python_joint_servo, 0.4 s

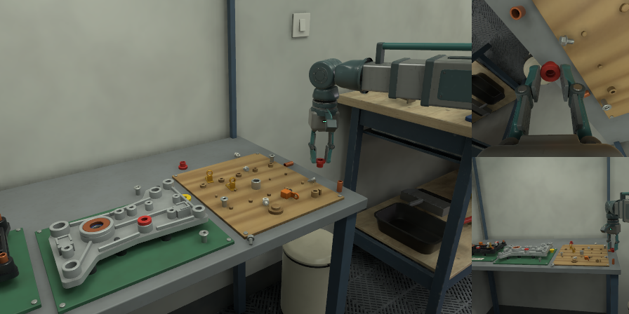R joints 74 87 50 50 0 -87 49, 206 -536 64, 0 0 -100, 84 -54 0, 27. Torso joints 657. Base. Camera 916 139 464, -50 -78 -38, -84 55 -1
arm.servo_j([1.286, 1.522, 0.050, 0.050, -0.003, -1.522, 0.849])
arm.gripper.move(0.027)
torso.move(0.657)
base.move(0.000, 0.000, 0.000)

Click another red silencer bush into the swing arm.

arm.servo_j([1.111, 1.577, 0.084, 0.084, -0.003, -1.576, 1.016])
arm.gripper.move(0.000)
